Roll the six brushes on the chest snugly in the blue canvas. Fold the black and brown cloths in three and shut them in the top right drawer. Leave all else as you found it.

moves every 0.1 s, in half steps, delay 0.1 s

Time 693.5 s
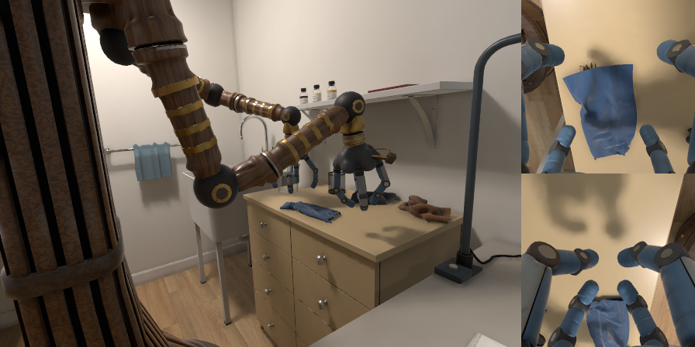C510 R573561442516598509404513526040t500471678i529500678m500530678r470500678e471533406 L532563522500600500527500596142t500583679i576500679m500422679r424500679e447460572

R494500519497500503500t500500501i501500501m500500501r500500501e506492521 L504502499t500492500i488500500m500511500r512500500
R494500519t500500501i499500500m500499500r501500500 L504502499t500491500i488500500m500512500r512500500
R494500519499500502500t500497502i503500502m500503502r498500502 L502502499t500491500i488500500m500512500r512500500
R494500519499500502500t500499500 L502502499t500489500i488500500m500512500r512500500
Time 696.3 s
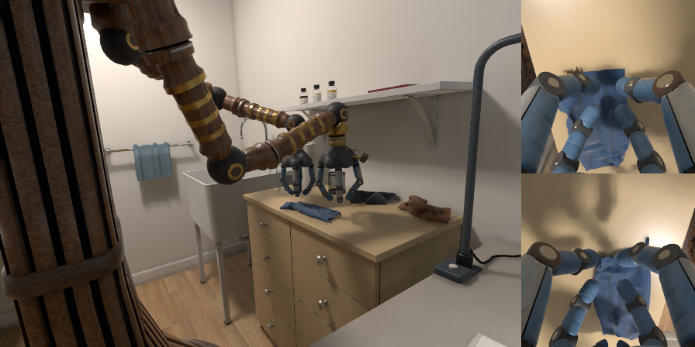C510 R566566477502600501403502526040t500470679i529500679m500530679r470500679e476523427 L536572523500600500527501596033t500527679i526500679m500474679r473500679e450465569

R495504515499500502500 L501504498
R496504513499500502500 L501504498
R497506512499500502500 L499504498
R497506510499500502500 L499504498
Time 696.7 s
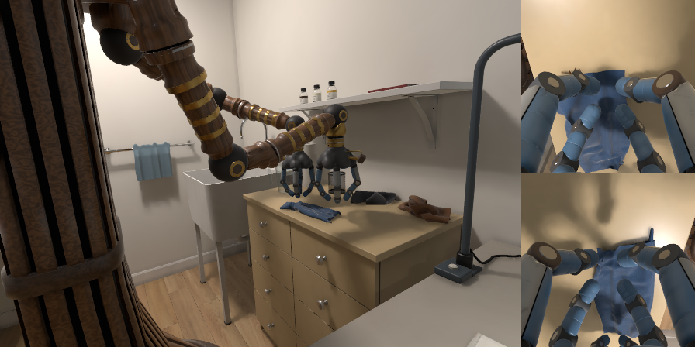C510 R565567480501600500403500526040t500470679i529500679m500530679r470500679e476522429 L536573523500600500527500596033t500527679i527500679m500474679r473500679e450465568

R498508508 L501504498
R499510504 L499504498
R498510501 L499504498
R498510501 L499504498
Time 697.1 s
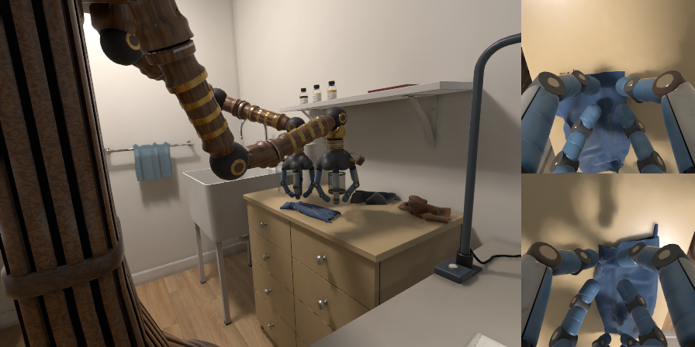C510 R565569482500600500403500526040t500470679i529500679m500530679r470500679e477522430 L536575523500600500527500596033t500527679i527500679m500474679r473500679e450466568

R497512503 L499504498e507498496
R499512502
R498508499 L500500500
R498506499 L500502500
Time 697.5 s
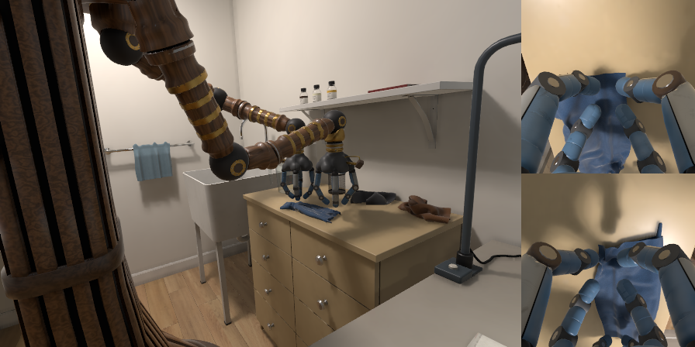C510 R565572483500600500403500526040t500470679i529500679m500530679r470500679e477522429 L536575523500600500527500596033t500527679i527500679m500474679r473500679e450466568

R498506499 L499502498
R498506499
hold
hold
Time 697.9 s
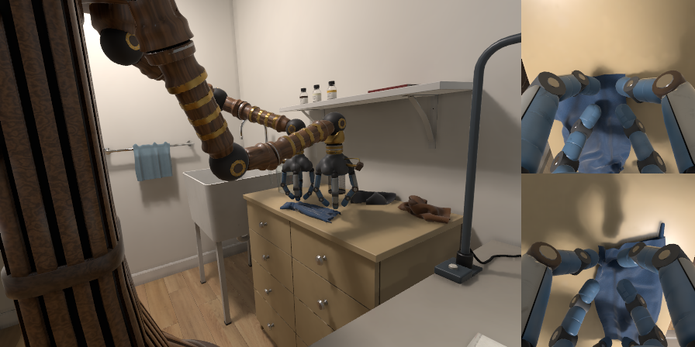C510 R564573483500600500403500526040t500470679i529500679m500530679r470500679e476522429 L536576523500600500527500596033t500527679i527500679m500474679r473500679e450466567

hold
hold
R501498496
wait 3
R499504498 L499502498
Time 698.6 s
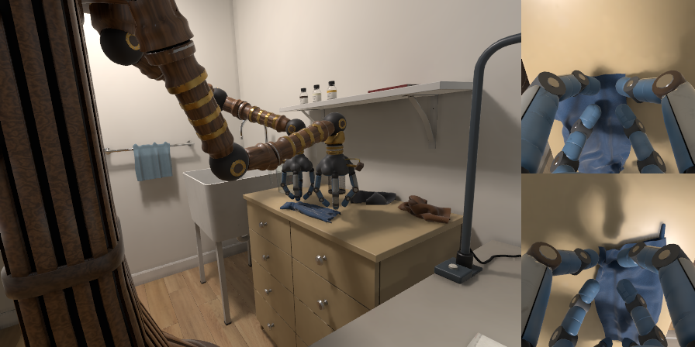C510 R565573483500600500403500526040t500470679i529500679m500530679r470500679e477522429 L536576523500600500527500596033t500527679i527500679m500474679r473500679e450466567

R501510498 L499506498
R500516500e502494509 L501512496
R500520500 L501514496
R500520500 L499514498
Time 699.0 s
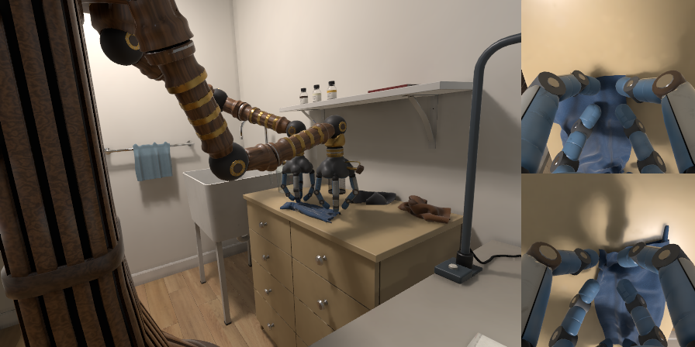C510 R565578483500600500403500526040t500470679i529500679m500530679r470500679e476522430 L537579523500600500527501596033t500527679i527500679m500474679r473500679e451467566

R501520498 L499512498
R500516500 L501510496
R500512500 L501508496
R501506498
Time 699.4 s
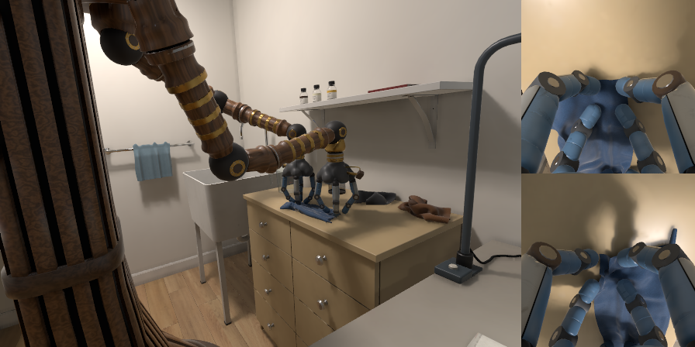C510 R565581484500600500403500526040t500470679i529500679m500530679r470500679e476522429 L537581523500600500527500596033t500526679i527500679m500474679r474500679e451469565

hold
Ri501500500
Lr499499500
Rt500503500i497500500m500497500r503500500 Lt500497500i498500500m500503500r503499500
Rt500505500i495500500m500495500r505500500 Lt500495500i495500500m500505500r505500500
Rt500505500i495500500m500495500r505500500 L499500496t500495500m500505500r505500500
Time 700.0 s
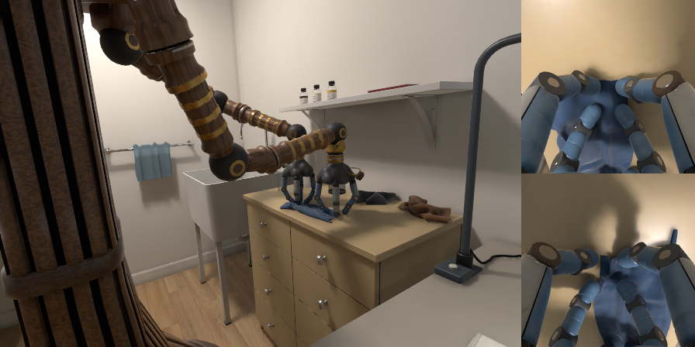C510 R565581484500600500403500526037t500472679i528500679m500529679r472500679e477522429 L537581523500600500527500596030t500525679i526500679m500475679r475500679e451469565

Rt500505500i495500500m500494500r506500500 Lt500495500i495500500m500505500r505500500
Rt500505500i495500500m500494500r506500500 L497500495t500495500i495500500m500505500r505500500
Rt500505500i495500500m500494500r506500500 L497500495t500496500i495500500m500505500r505500500
Rt500505500i495500500m500494500r506500500 L499500496t500495500i495500500m500506500r505500500
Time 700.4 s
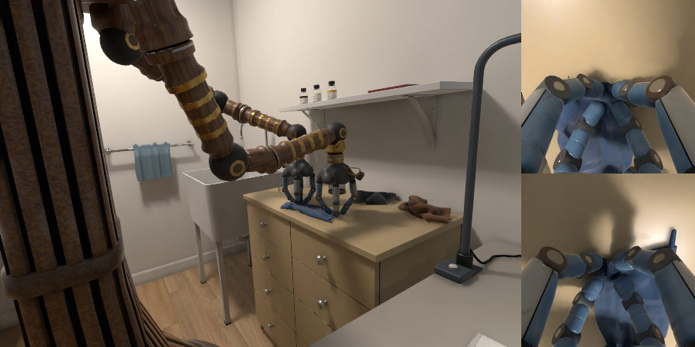C510 R565581484500600500403500526024t500479679i522500679m500522680r478500679e477522429 L537581522500600500527500596018t500518679i520500679m500481679r481500679e451469565

Rt500505500i495500500m500493499r506500499 L499500496t500495500i495500500m500506500r506500500
Rt500505500i494500500m501493499r506500499 Lt500495500i495500500m500506500r506500500
Rt500505500i494500500m501493499r506500500 L497502495t500495500i495500500m500506499r506500499
Rt500505500i494500500m501494500r505500500 Lt500495500i494500500m500506499r504500499
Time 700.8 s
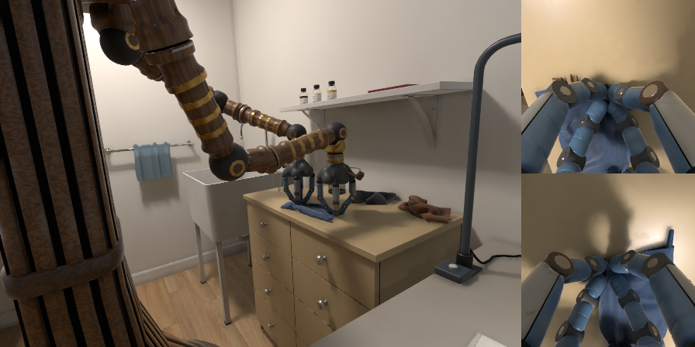C510 R565581484500600500403500526010t500486679i515500679m499515679r486500679e477522429 L537581522500600500526500596006t500513680i514500679m500487680r486500680e451469565

Rt500506500i494500500m501494500r506500500 L497502495t500494499i494500499m500507499r502500499
Rt500506499i493500499m501493499r507500499 L497502495t500498499i493500499m501508500
Rt500507499i497500499m500491500r508500500 L498504493i498499498m501509500
Rt500509498m500490500r509500500 Lt500495498i495498497m501508498r506501497
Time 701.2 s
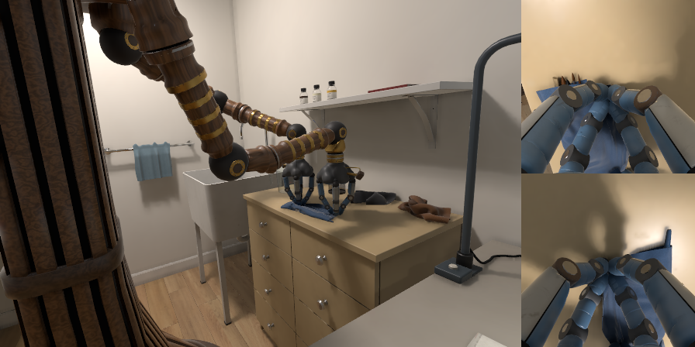C510 R565581484500600500403500526005t500488681i513501681m500512681r489500681e477522429 L537581521500600500526500596002t500511680i512502681m499490681r485499681e451469565

Rt500505498i495499498m500493499r510500499 Lt500492496i490497494m501508493r511501495
Rt500508496i488498495m500489495r512501495 Lt500489494i484498492m501511490r515500492
Rt500512493i482499492m500483491r518500491 Lt500489494i483498491m501514490r517500491
Rt500515492i480500490m498480490r520501490
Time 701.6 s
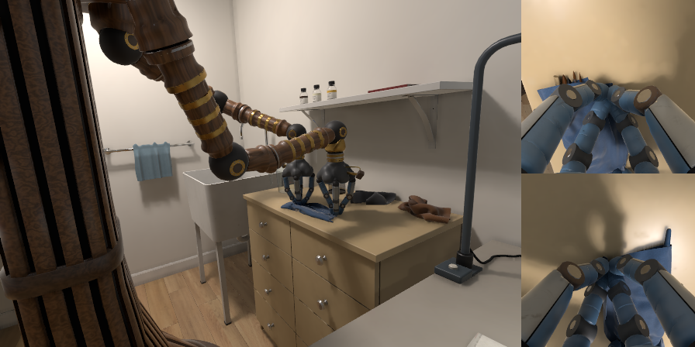C510 R565580484500600500403500526001t500488682i513500682m502508683r491499683e477522429 L537581521500600499526501596000t500509679i511500680m499492679r486499680e451469565

Ri480500489r520501490 Lm501513492
R499502498m499481490 L497500497
R499498498 L497496497
R497492497 L497490497
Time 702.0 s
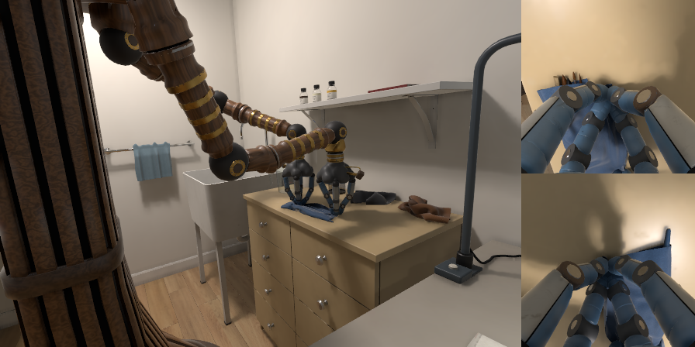C510 R565580484500600500403500526000t500488682i512499682m501507682r491498683e477522429 L536581521500600500526500596000t500509680i512500680m499492679r486498680e451469565

R495486496 L495484496
R495482496 L494480498
R495480496 L494478498
R495480496 L497478497
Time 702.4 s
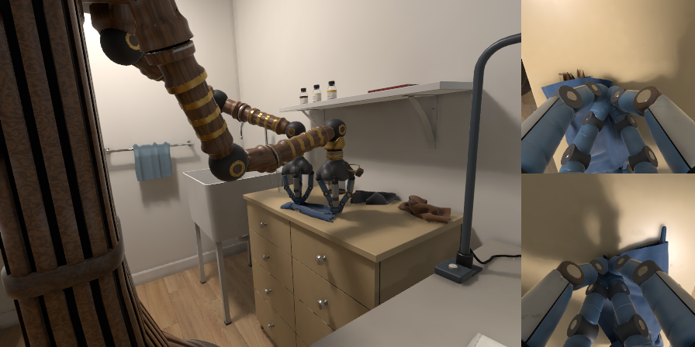C510 R565577483500600500403500526000t500488682i512499682m501507682r491498683e476522429 L536577521500600500527500596000t500509680i512500680m499492679r486498680e450468567

R495482494 L497482497
R497484495 L497484497
R497486497 L497486497
hold
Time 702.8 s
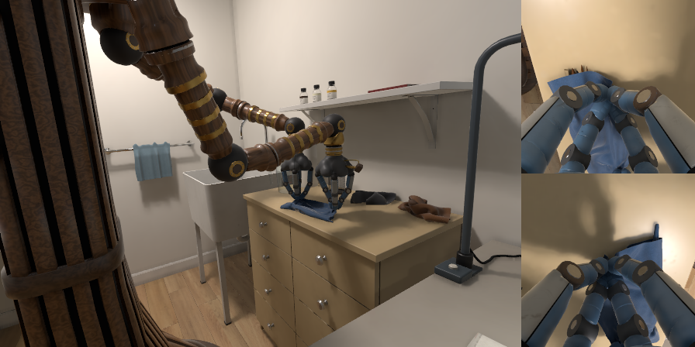C510 R564574483500600500403500526000t500488682i512499682m501507682r491498683e476522429 L535574520500600500527500596000t500509680i512500680m499492679r486498681e450466568

Lr516502491
L499498498
hold
R499498498
hold
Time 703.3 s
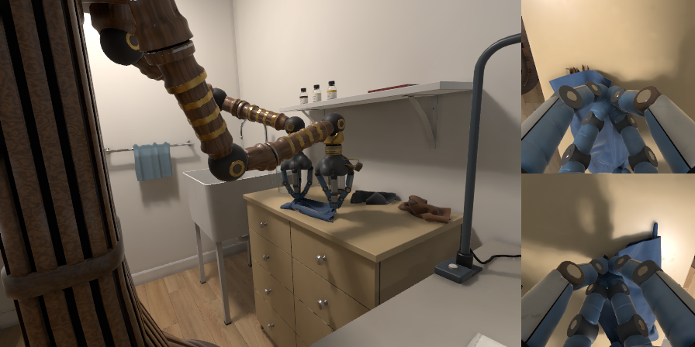C510 R564573483500600500403500526000t500488682i513499682m501507682r491498683e476522429 L535573520500600500527500596000t500509680i512500680m499492679r486498681e450466568

hold
hold
hold
hold
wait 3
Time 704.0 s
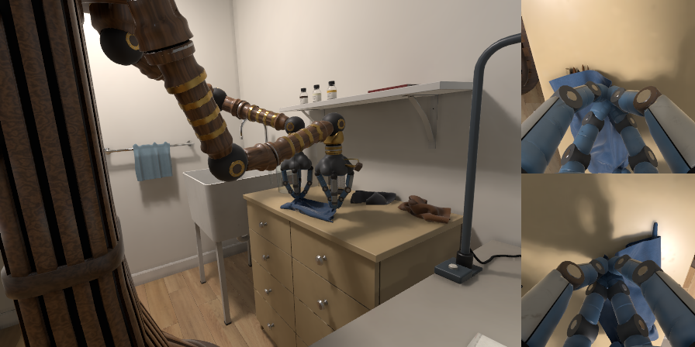C510 R564573483500600500403500526000t500488682i513499682m501507682r491498683e476522429 L535573520500600500527500596000t500509680i512500680m499492679r486498681e450466568

hold
hold
hold
hold
hold
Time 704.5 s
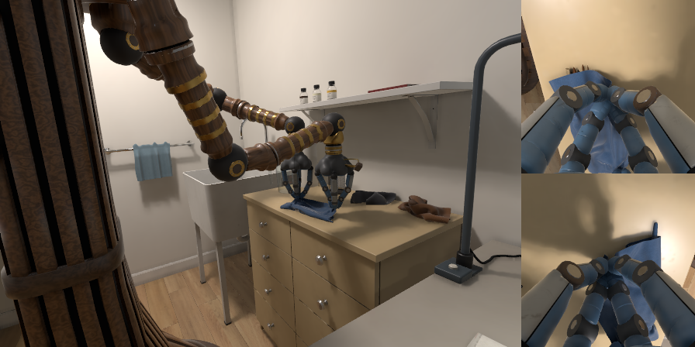C510 R564573483500600500403500526000t500488682i513499682m501507682r491498683e476522429 L535573520500600500527500596000t500509680i512500680m499492679r486498681e450466568

hold
hold
hold
hold
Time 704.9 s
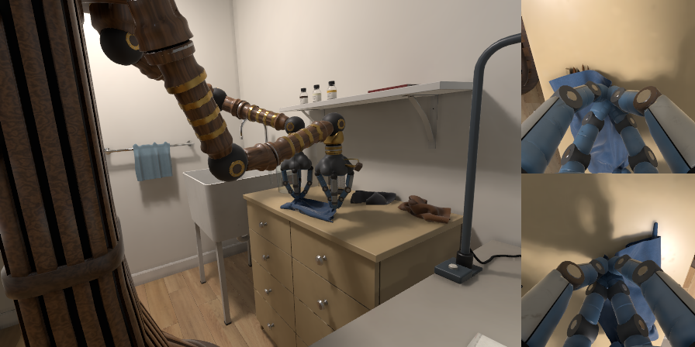C510 R564573483500600500403500526000t500488682i513499682m501507682r491498683e476522429 L535573520500600500527500596000t500509680i512500680m499493679r486498681e450466568

hold
hold
hold
hold
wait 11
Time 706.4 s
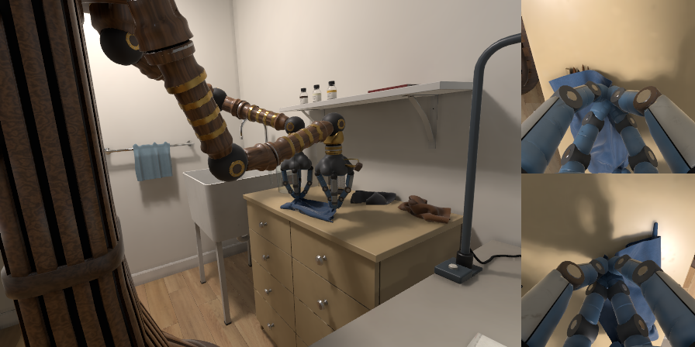C510 R564573483500600500403500526000t500488682i513499682m501507682r491498683e476522429 L535573520500600500527500596000t500509680i512500680m499493679r486498681e450466568

hold
hold
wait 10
R497494495501500498500 L495494496502500499500e504492501
R492490493 L493488496503500497500
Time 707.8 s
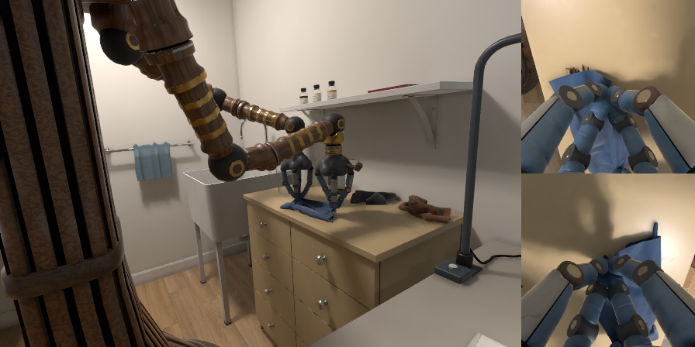C510 R564573483500600500403500526000t500488682i513499682m501507682r491498683e476523429 L535573520500600500526500596000t500509680i512500680m499493679r486498681e450465568

R488486492503500497500 L492484493503500497500
R484484491504500495500 L488482490502500494500
R481482488504500495500 L484480489502500494500
R479480486504500495500 L482478491504498493500
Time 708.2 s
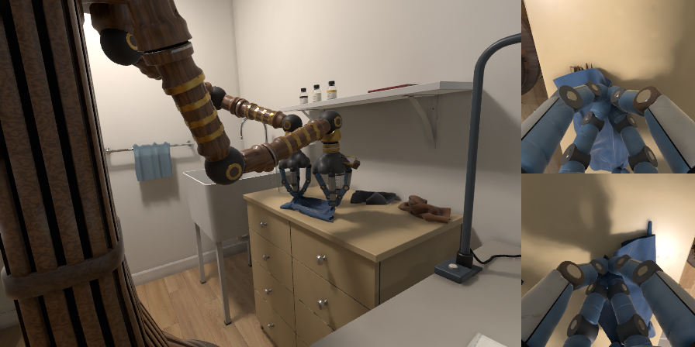C510 R561570481504600502404503526000t500488682i513499682m501507682r491498683e472525425 L533570519504600502526497596000t500509680i512500680m499493679r486498681e447463571

R475480484504500493500 L479480487505500491500
R472482481505500491500 L477482485507500492500
R470484481505500491500e472518467 L474482482507500492500
R468486480507500492500e473518463 L471484479507500490500
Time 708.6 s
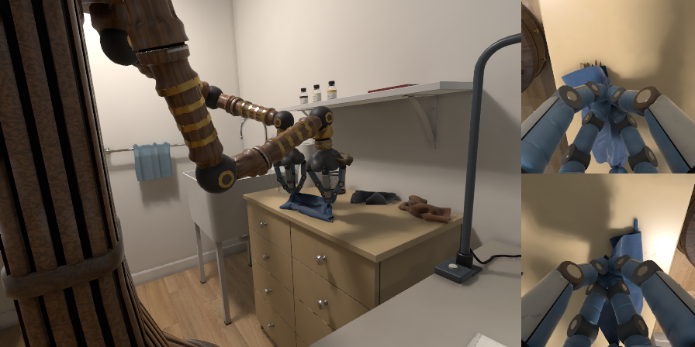C510 R556566478510599505404508526000t500488682i513499682m501507682r491498683e466530417 L529566517510599506526492596000t500509680i512500680m499493679r486498681e443462574

R466488480507500492500e474518453 L468488480506500487500
R465490477505500489500 L468490480505500489500
R465492477505500489500 L466494480507500490500
R467496478507500490500 L468498480507500490500
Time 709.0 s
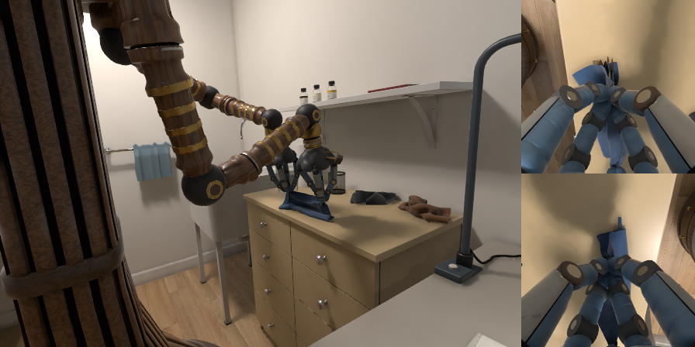C510 R548564474519598510405516527000t500488682i513499682m501507682r491498683e461534404 L521564513520597511524484596000t500509680i512500680m499493679r486498681e439462576

R467502478507500490500 L468504480507500490500
R464506479507500490500 L469508478507500490500
R465512477507500490500 L468514480507500490500
R466516480507500490500 L470516483507500490500
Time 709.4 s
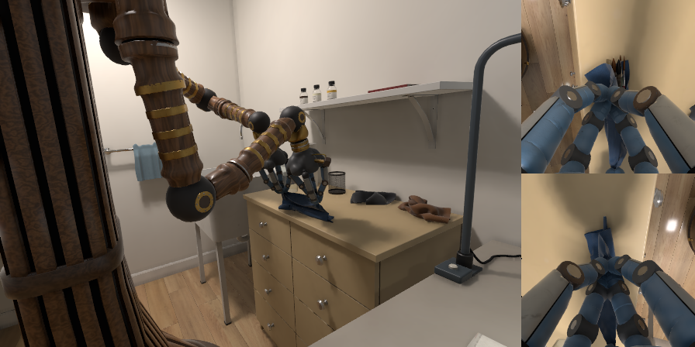C510 R541565470528595515407523528000t500488682i513499682m501507682r491498683e458537386 L515565509528595516523477595000t500509680i512500680m499493679r486498681e435466576

R470518481507500490500 L472518483505500489500
R472518483507498490500 L474518482505500489500e491520495
R474522482507500490500 L475520484507500490500
R473524484507500492500 L477522485507500490500
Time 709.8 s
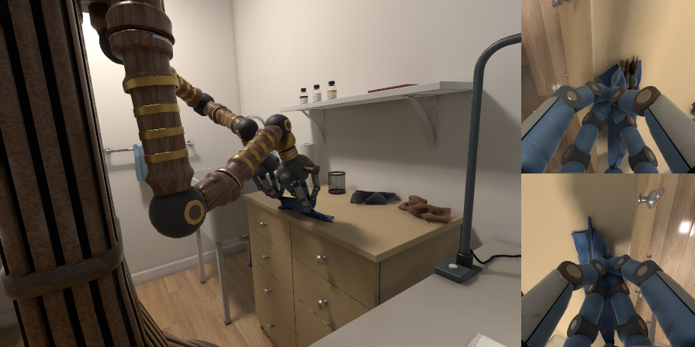C510 R536568467534592519408528529000t500488682i513499682m501507682r491498683e457537369 L510569506534592520521472594000t500509680i512500680m499493679r486498681e433471575

R477524485507500492500 L481524488505500491500
R482524489505500491500 L482524491504500493500
R486522492504498493500 L486520492504500493500
R488520492504498495500 L490518493504500493500
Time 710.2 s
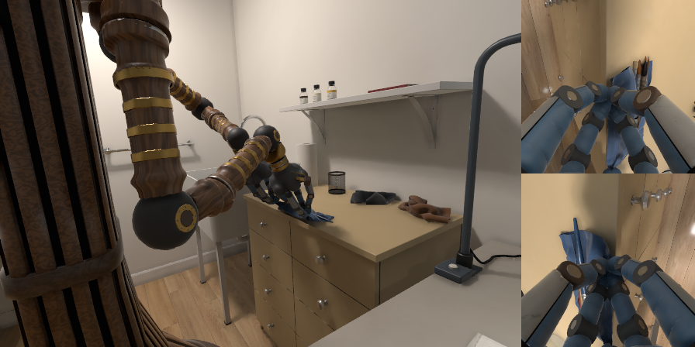C510 R531574464540589523411533530000t500488682i513499682m501507682r491498683e456536357 L506574504540589523519467593000t500509680i512500680m499493679r486498681e431476573

R490516493504500495500 L491514495504500495500
R493510494 L493510496503500497500
R495506496502500499500
L499502498
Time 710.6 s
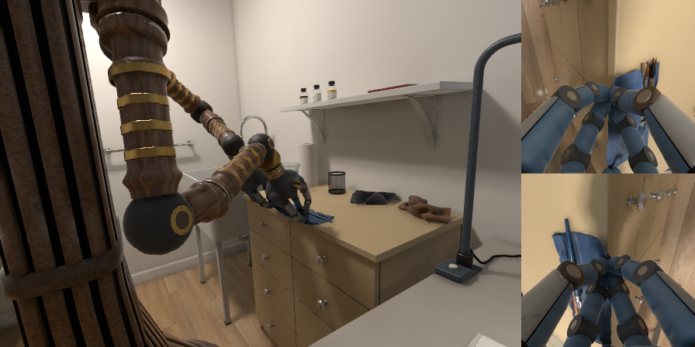C510 R530577463543587525412535531000t500488682i513499682m501507682r491498683e456535353 L505577503543587525518465592000t500509680i512500680m500493679r486498681e430479572

hold
hold
hold
hold
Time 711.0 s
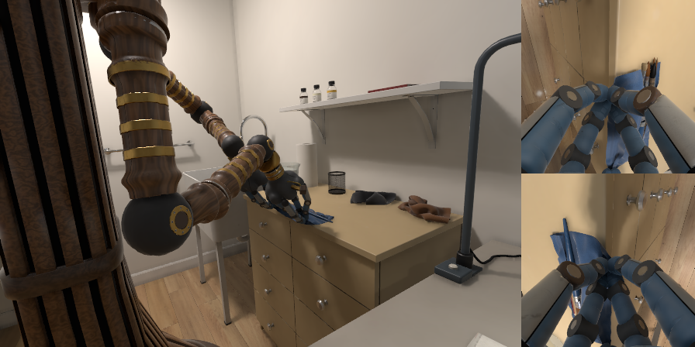C510 R530577463543587525412535531000t500488682i513499682m501507682r491498683e456535353 L505577503543587525518465592000t500509680i512500680m500493679r486498680e431479572

hold
hold
hold
hold
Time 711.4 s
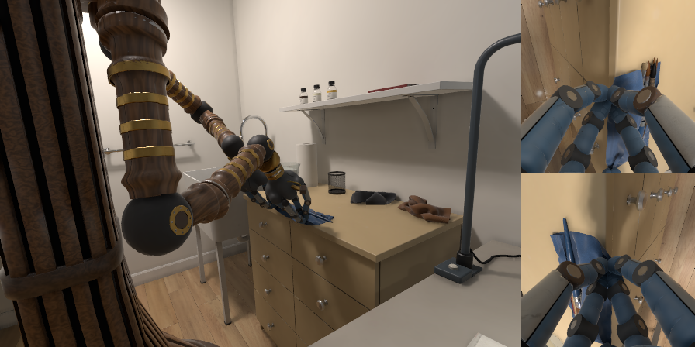C510 R530577463543587525412535531000t500488682i513499682m501507682r491498683e456535353 L505577503543587525518465592000t500509680i512500680m500493679r486498680e431479572

hold
R499500498t500515492m499482491 L496500499i485500491
R497502495t500507494i489501492m499491494r511502494 L494502498t500497497i492500494m500504496r508502494
R495504494t500493498i505501496m499509499r493502497 L494504498t500513501i507500497m500489499r495502497
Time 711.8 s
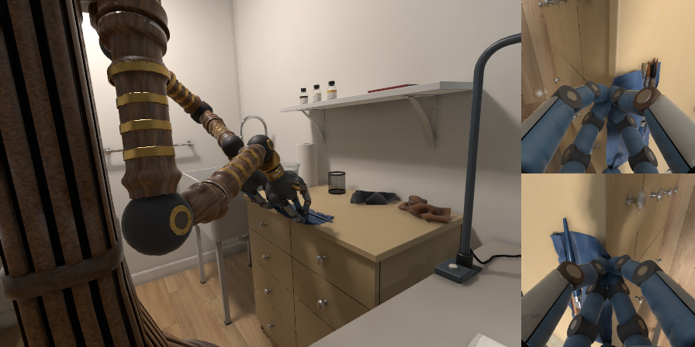C510 R530577463543587525412535531001t500488682i513500682m501509683r491499683e456535352 L505578503543587525518465592000t500510679i512501680m500492679r486498680e430479572

R496506493t500483497i520500500m499519496r487501495e507498492 L492506500t500513498i517499499m500479500r486502498
R496506493t500487498i517500499m499516496r480501496 L492506500t500519500m500479501r484501499
R495506494t500488499i513500500m499516498r482500498 L492506498i513500501r488500501
R495504494i504500499 L494504498t500507501
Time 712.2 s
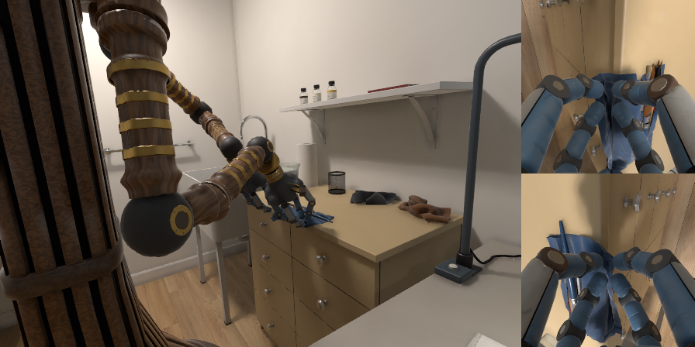C510 R529579462543587525412535531029t500474679i528500680m500523679r478500679e457534350 L503579503543587525518465592032t500526678i526500679m500474678r473500678e429480572

R495504494r495500500 L496502501i502500500
hold
L498500499
hold
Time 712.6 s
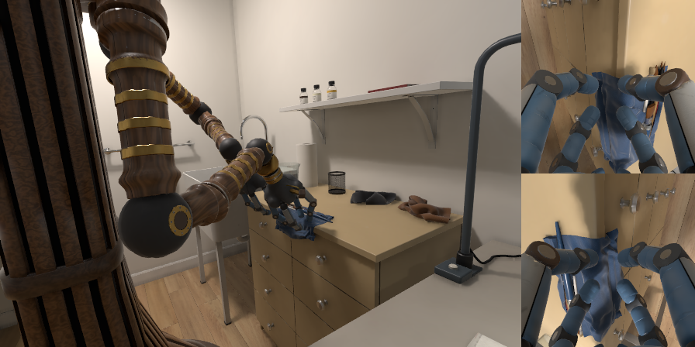C510 R529580461543587525412535531040t500470678i530500679m500529679r470500679e457534349 L503580503543587525518465592040t500530679i530500679m500470679r470500678e429480572

hold
R499498498 L497496497
R495490494 L492490498
R490482491498500501500 L490484497499500502500
